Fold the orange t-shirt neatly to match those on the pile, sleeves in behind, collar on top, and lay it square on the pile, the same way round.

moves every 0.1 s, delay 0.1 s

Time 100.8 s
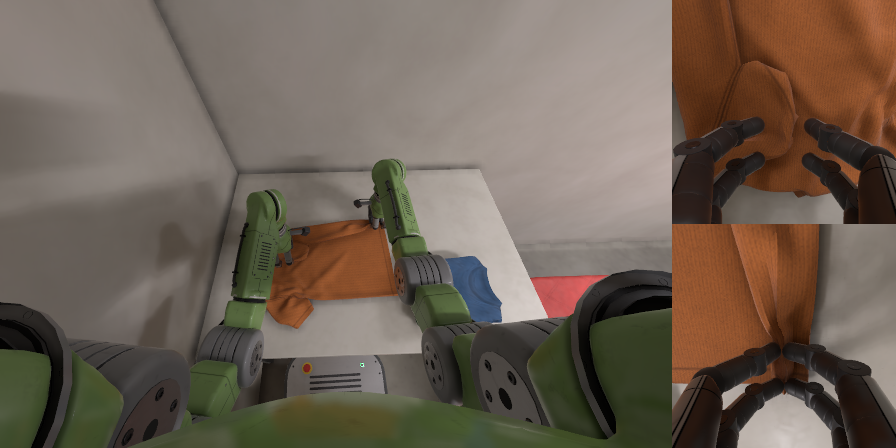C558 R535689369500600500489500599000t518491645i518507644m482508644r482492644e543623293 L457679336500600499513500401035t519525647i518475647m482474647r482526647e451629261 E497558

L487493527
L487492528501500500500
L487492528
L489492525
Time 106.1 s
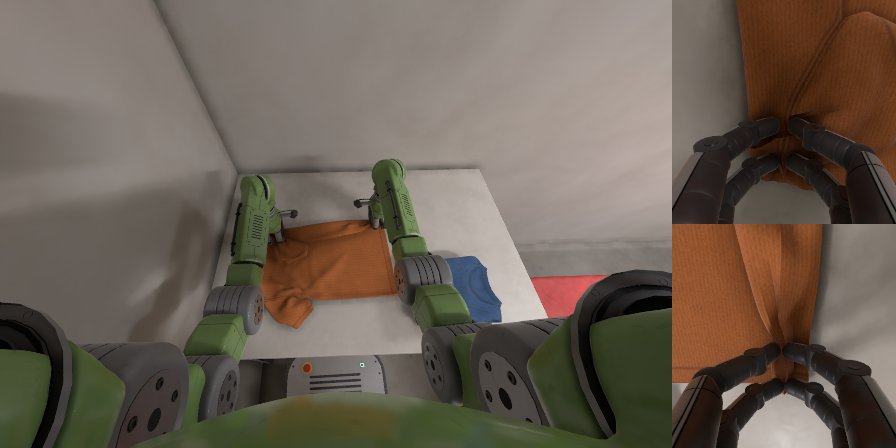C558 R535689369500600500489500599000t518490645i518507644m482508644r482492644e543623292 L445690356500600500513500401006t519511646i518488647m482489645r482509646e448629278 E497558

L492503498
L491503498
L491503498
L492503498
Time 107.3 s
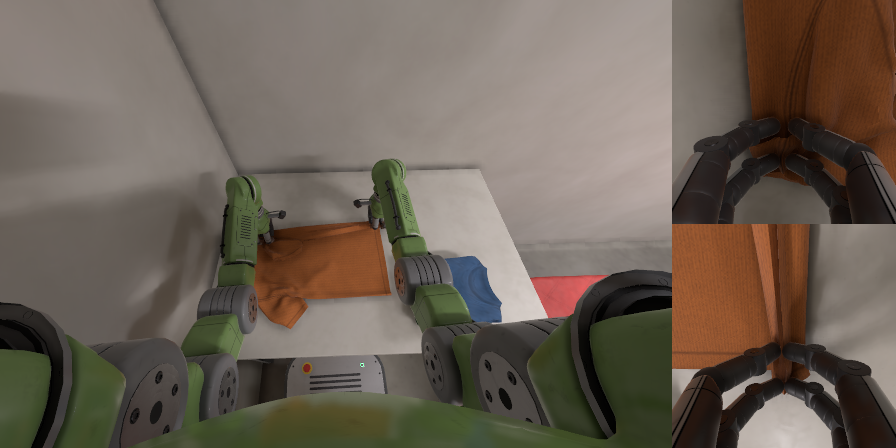C558 R535689369500600500489500599000t519490645i518507644m482508644r482492644e543623292 L436690355500600500513500401006t519511646i518489646m482489645r482509645e445629278 E497558

hold
hold
hold
L498502498500500497500
L497501498500500495500
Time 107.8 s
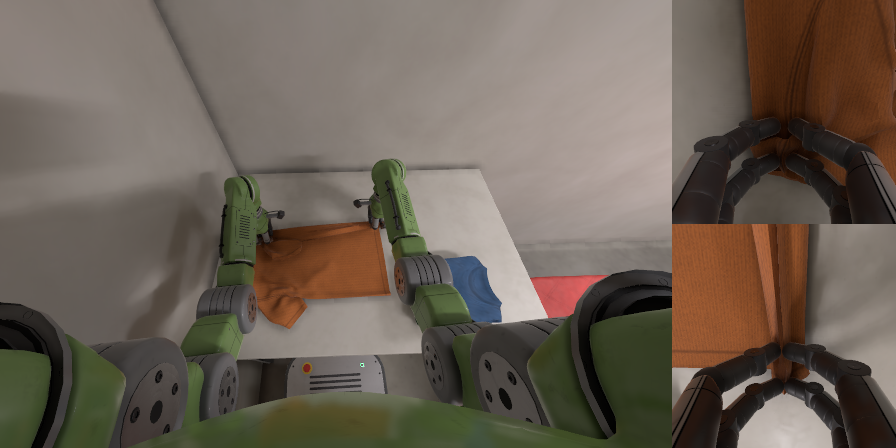C558 R535689369500600500489500599000t519490645i518507644m482508644r482492644e543623292 L436690355500600500513500401006t519511646i518489646m482489645r482509646e444629278 E497558

L497501498500500494500
L497500499500500493500
L497499499500500493500
L498499499500500494500
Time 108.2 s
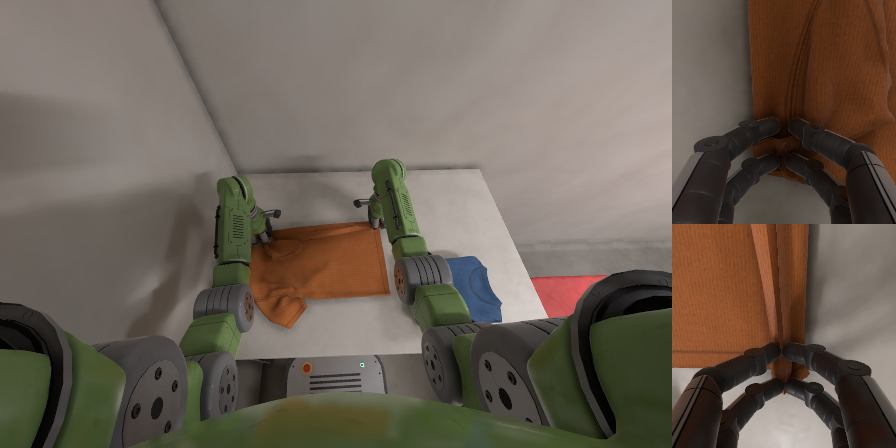C558 R535689369500600500489500599000t519490645i518507644m482508644r482492644e543623292 L436690355510600501513499401006t519511646i518489646m482489645r482510646e442629278 E497558

L499499498
L500499498
L500498499
L500497499
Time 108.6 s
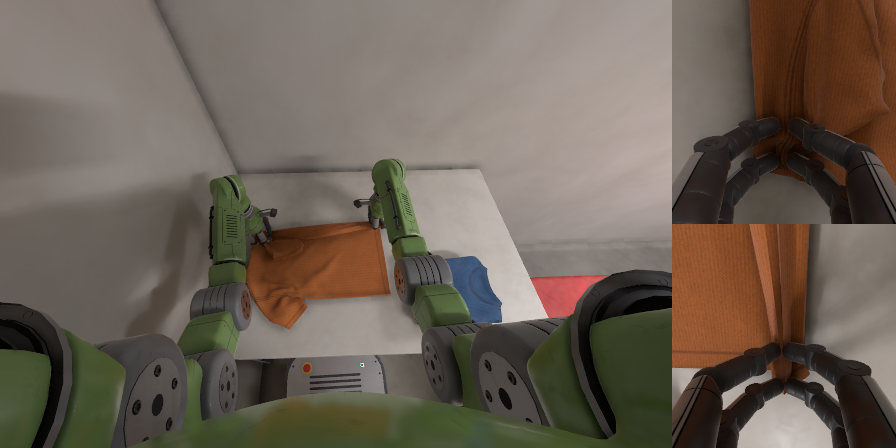C558 R536689369500600500489500599000t519490645i518507644m482508644r482492644e543623292 L435690355514599501513499401006t519511646i518489647m482488646r482510646e442629278 E497558

L500497499
L501496499i500499500
L505489497500500501500t500502500i500498500m500498500r500502500
L509482495500500503500t500503500i500498500r500503500
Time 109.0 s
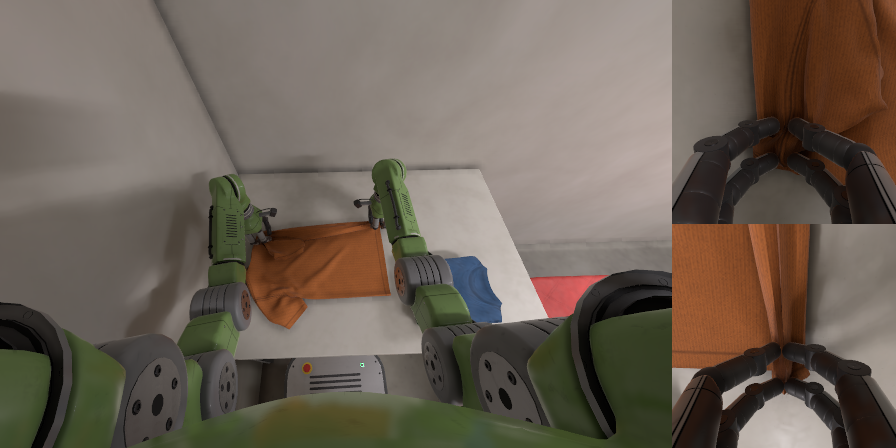C558 R536689369500600500489500599000t519490645i518507644m482508644r482492644e543623292 L436688354513599500513499401007t519511646i518488647m482488646r482511646e442628278 E497558

L511479494500500505500t500509500i500492500m500493500r500509500
L511479494500500505500t500504500i500497500m500497500r500504500
L511478494500500505500t500507500i500493500m500493500r500507500
L510478494499500505500t500503500i500497500m500497500r500503500
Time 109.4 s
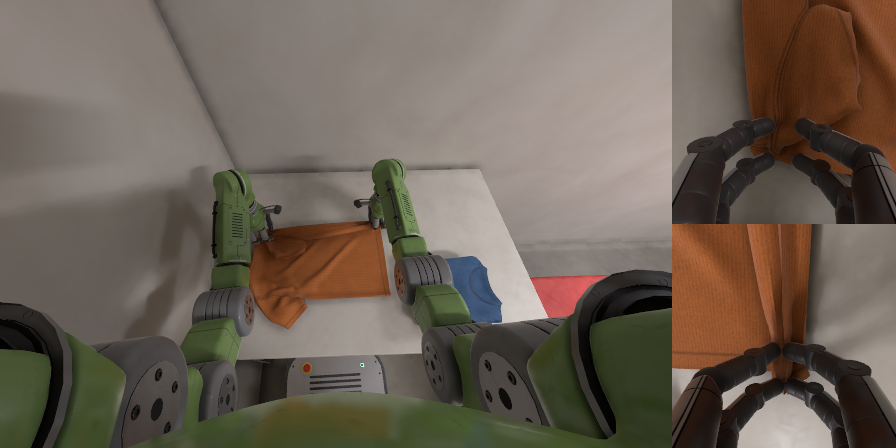C558 R536689369500600500489500599000t518490645i518507644m482508644r482492644e543623292 L440680352507600501513500401019t519517646i518483647m482483646r482517646e445627275 E497558

L511479494499500505500t500508500i500492500m500492500r500508500
L510481494499500504500
L507487496
hold
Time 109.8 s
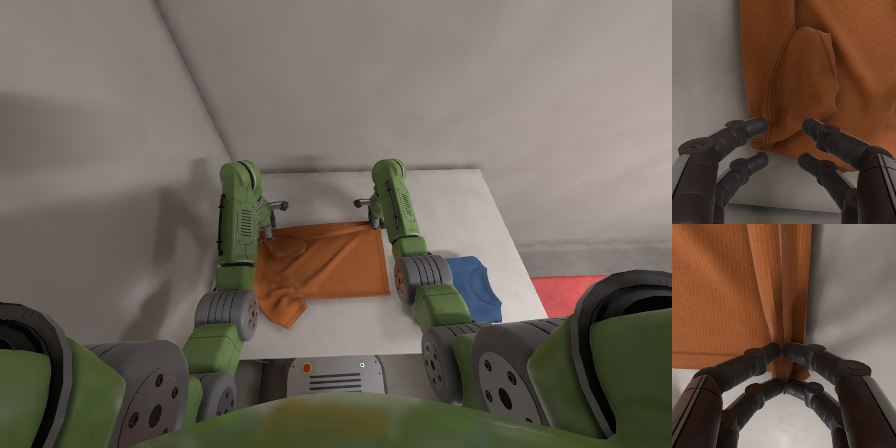C558 R536689369500600500489500599000t518490645i518507644m482508644r482492644e543623292 L444671350500600500513500401033t519525646i518476647m482476646r482524646e447625274 E497558

hold
L499500500500500500500
hold
L500499499
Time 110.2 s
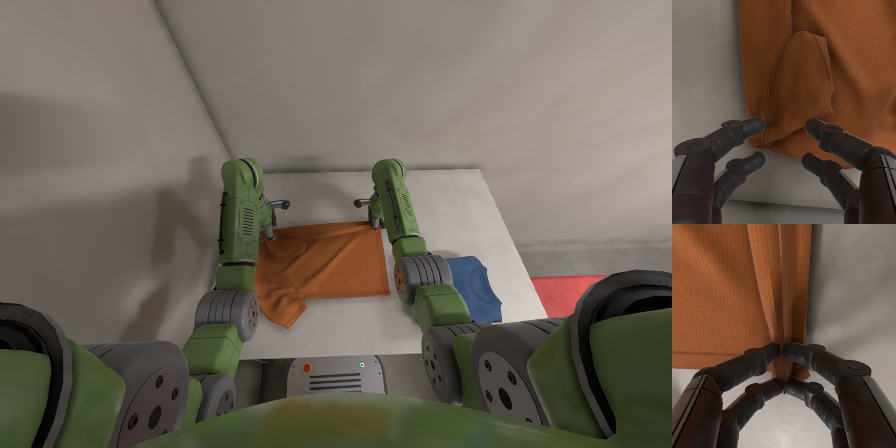C558 R536689369500600500489500599000t518490645i518507644m482508644r482492644e543623292 L444671350500600500513500401035t519526646i518475647m482475646r482525646e447625275 E497558

R500499499501500500500
R499498498506500500500
R497497497510500501500
R496496496513501501500
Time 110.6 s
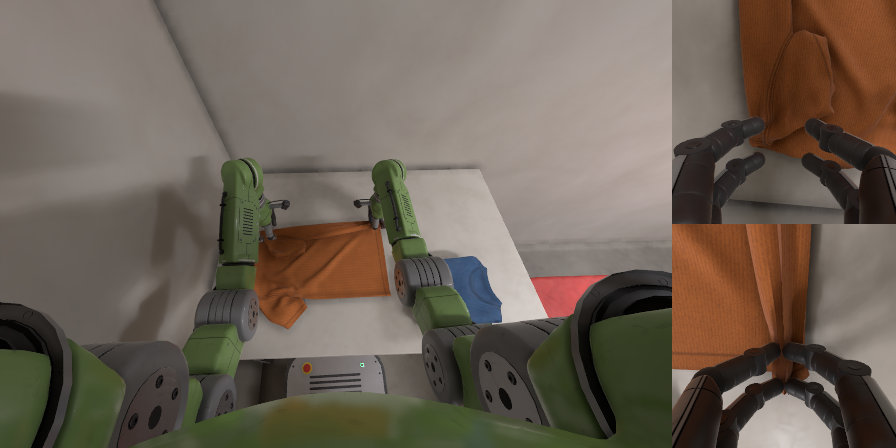C558 R535688369500600505489495599000t518491645i518507644m482508644r482492644e543626287 L444671350500600500513500401035t519526646i518475647m482475646r482525646e447625274 E497558

R496495497514501501500
R496496497513500501500
R496496497513500501500
R496496497513501500500
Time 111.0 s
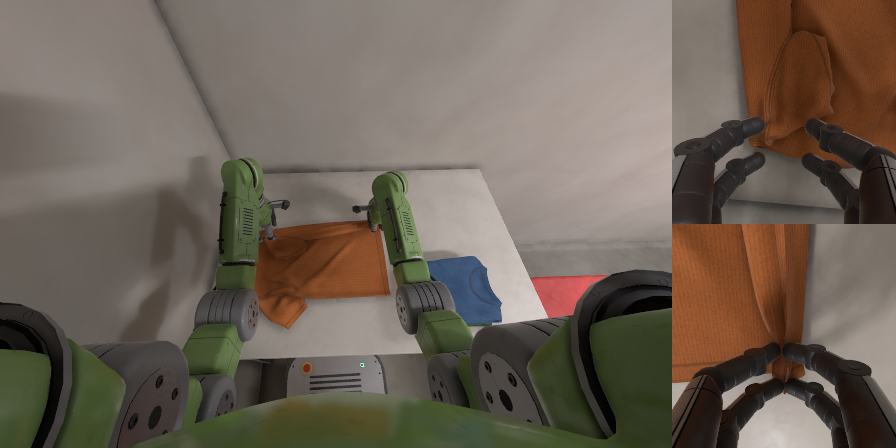C558 R533686369499597524490476597000t518491645i518507644m482508644r482492644e544631276 L444671350500600500513500401035t519526646i518475647m482475646r482525646e447625275 E497558

R497497497512501500500t500518491i500476487m500475486r500525486
R498497497508500500500t500515493i500480490m500479489r500521489
R500498497504500500500t500513494i500482491m500481491r500519491
R500499498t500509496i500488494m500486494r500514494
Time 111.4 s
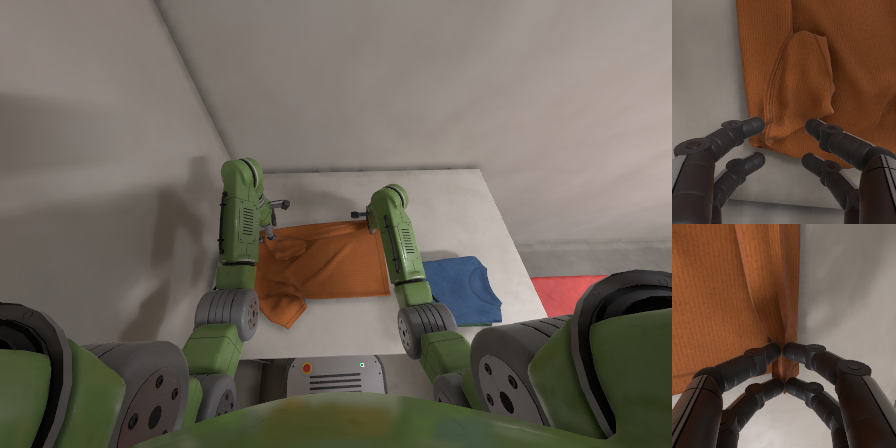C558 R532685368499593537490463592000t518491645i518507644m482508645r482492644e545634269 L444671350500600500513500401035t519526646i518475647m482475646r482525646e447625275 E497558

R500499498t500501499i500499499m500498499r500502499
Rt500493501i500509502m500508502r500492502
R500498497t500494502m500507502r500493502
Rt500489502i500513503m500513502r500487502
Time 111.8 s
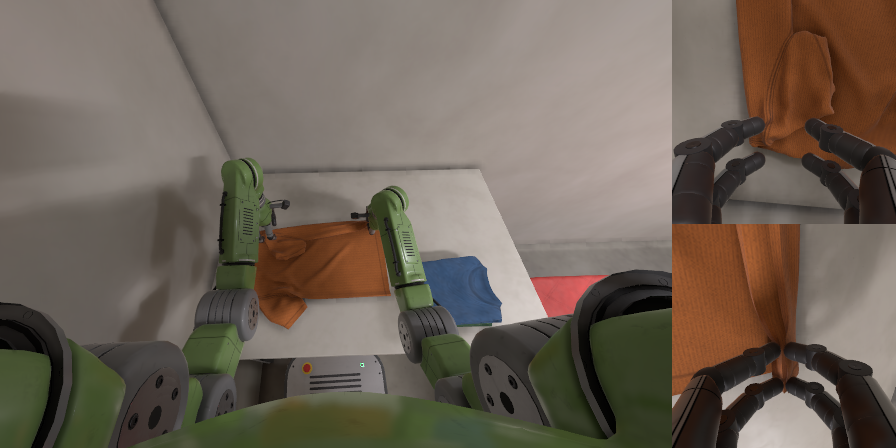C558 R532685368499593538491462592007t518487646i518511645m482511646r482489646e545634268 L444671350500600500513500401035t519526646i518475647m482475646r482525646e447625275 E497558

R500499497t500497501i500505501m500505501r500495501
R500499497t500494500i500507500m500507500r500492500
R500498497t500499500i500501500m500501500r500499500
Rt500494500i500507500m500506500r500494500
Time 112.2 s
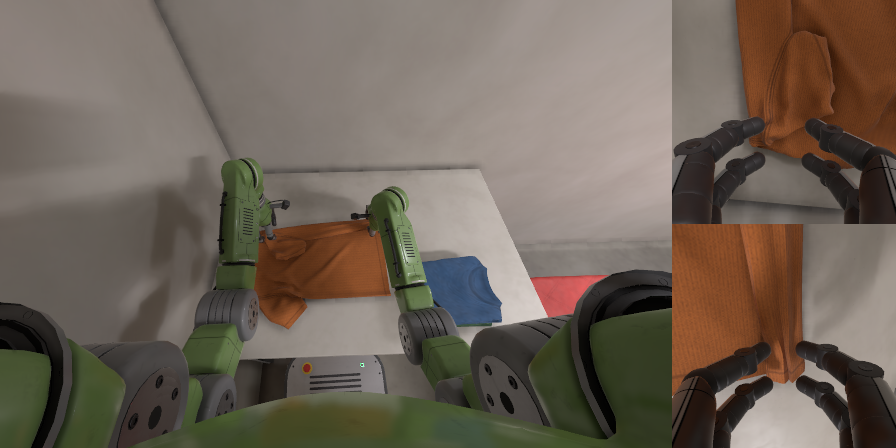C558 R532685367499593538491462592024t518480647i518520647m482520647r482480647e545634267 L444671350500600500513500401035t519526646i518475647m482475646r482525646e447625275 E497558

R501498498t500499500i500502500m500502500r500499500
R501499497t500494500i500507500m500507500r500493500
R500499497t500499500i500501500m500501500r500499500
R500498498t500494500i500506500m500506500r500494500
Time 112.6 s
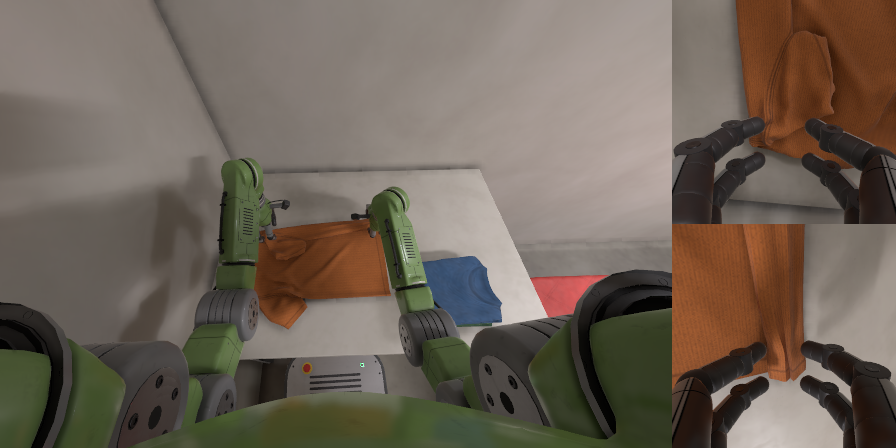C558 R533684366499593538491462592031t518477647i518524647m482524647r482477647e545634266 L444671350500600500513500401035t519526646i518475647m482475646r482525646e447625275 E497558

R500496497499500500500t500492500i500508500m500508500r500492500
R501489493496500500500
R501482489493500500500
R501478486491501500500
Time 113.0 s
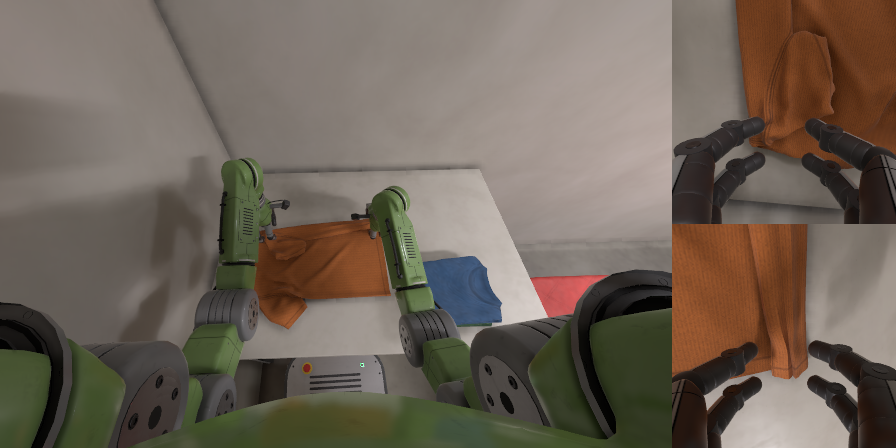C558 R533681364499594534491466593049t518468647i518532647m482532647r482468647e545632267 L444671350500600500513500401035t519526646i518475647m482475646r482525646e447625275 E497558

R500477485490501500500
R500477486490501500500
R501478487490501500500
R501486491493501500500
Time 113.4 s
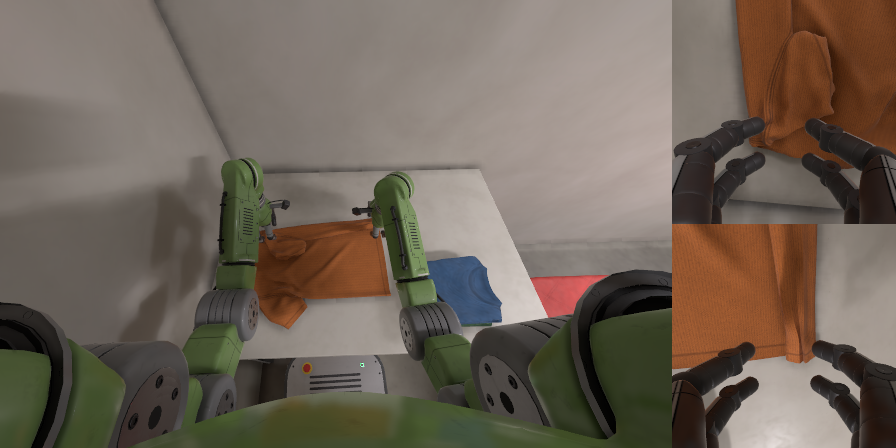C558 R533672358499598522492478597050t518467647i518533647m482533647r482467647e544627270 L444671350500600500513500401035t519526646i518475647m482475646r482525646e447625275 E497558

hold
R500499499
hold
R500499498 L501499498i500499500m500499500r500501500
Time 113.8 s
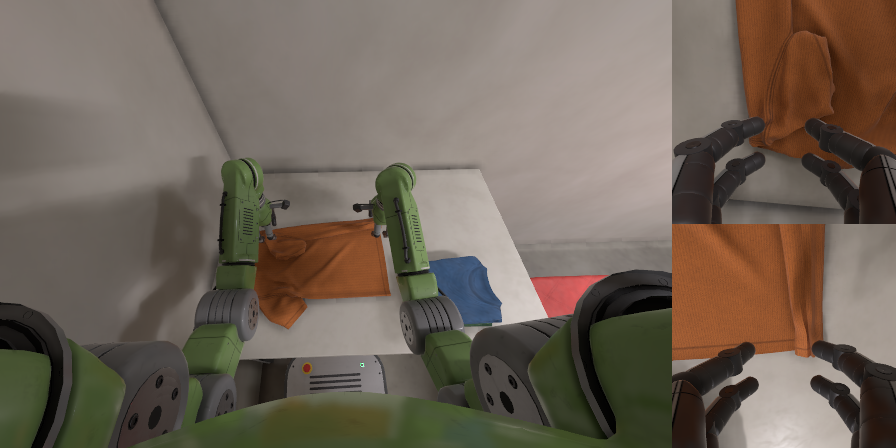C558 R533670357499598518493482598050t518467647i518533647m482533647r482467647e544626271 L444671350500600500513500401035t519526646i518475647m482475646r482525646e447625275 E497558

R500499493499500500500 L503499491
R500500487498500500500 L505499483500501500500t500501500
R500500482498500500500 L506500475i500499500r500501500
R500500478497501500500 L507500472500501500500i500499500m500499500r500501500
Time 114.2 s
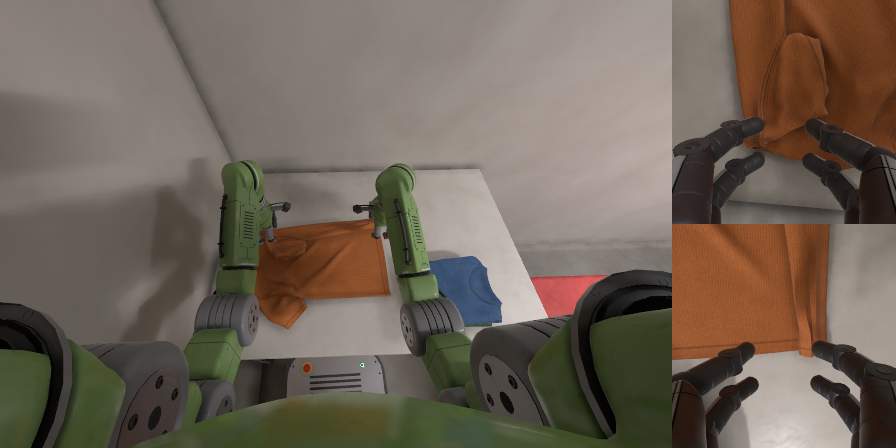C558 R533670353499599516493484598050t518467647i518533647m482533647r482467647e545626268 L445671346500600500512500401036t519526646i518474647m482474646r482526647e448626269 E497558

R500500476497501500500 L509500469500502500500i500499500r500501500
R500501475497501500500 L510500467t500501500i500498500m500498500r500502500
R500501474496500500500 L510500465499502500500i500499500r500501500
R500500473496501500500 L511500463t500502500i500499500r500501500
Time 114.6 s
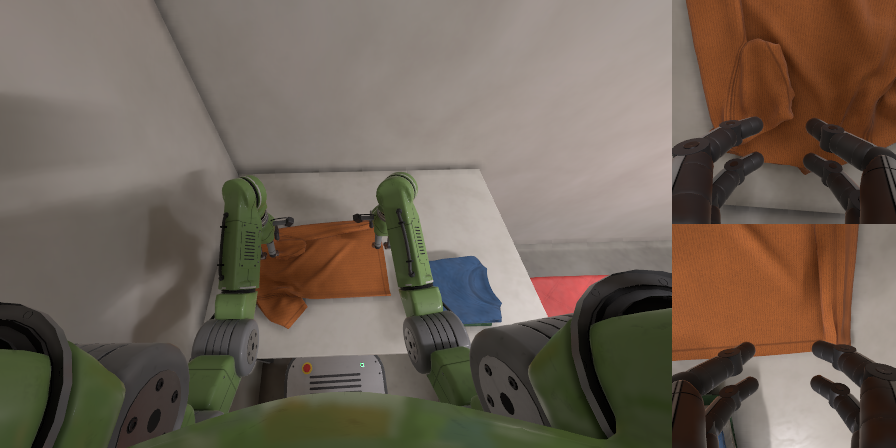C558 R533670344500599512494488599050t518467647i518533647m482533647r482467647e545626261 L449671333500600501510501401039t519527646i518472647m482473646r482527647e449628256 E497558

R500500472496501500500 L511500463499502500500i500499500r500501500
R500501472496501500500 L510500463499502500500m500499500
R499501473496500500500 L510500465i500499500r500501500
R499501474496500500500e502500485 L510500466499501500500t500501500i500498500m500498500r500502500
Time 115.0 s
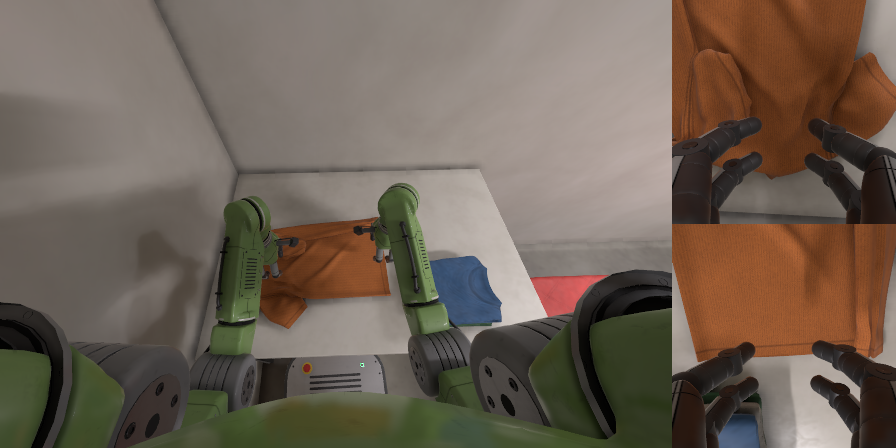C558 R533671332500600507495493600050t518467647i518533647m482533647r482467647e547625253 L453671318500600501507501400041t519529646i518472647m482472646r482528647e449629242 E497558

R500501476496501500500 L510500468499502500500m500499500
R500501478496501500500 L509500471t500502500m500498500
R500500481 L507500474500501500500m500499500
R500500484497500500500 L506501479500501500500
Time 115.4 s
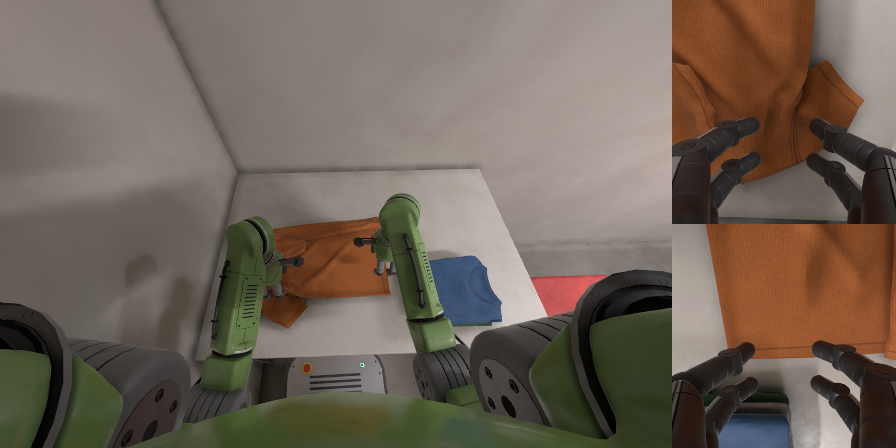C558 R533671323500600502496498600050t518467647i518533647m482533647r482467647e548624247 L457671306500600500505500400044t519530646i518470647m482470646r482530647e447629231 E497558

R500500490 L503501487
R500500497 L501500495
hold
hold
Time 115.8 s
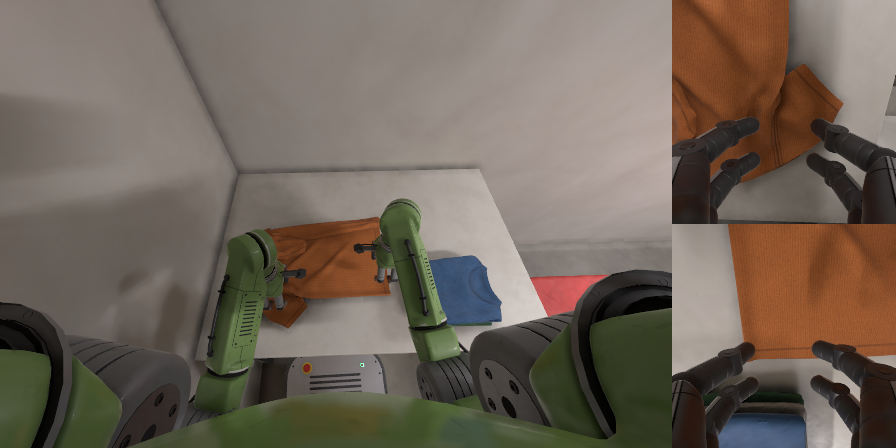C558 R533671320500600500496500600050t518467647i518533647m482533647r482467647e548624246 L458671301500600501505501400045t519531646i518470647m482470646r482530647e447629228 E497558

Le499486499
hold
R501504496t500503499i500497499m500497499r500503499 L499504496i500501500m500501500r500499500
R501511491t500507498i500492498m500491498r500508498 L498511489500501500500t500495499i500509498m500508498r500492498
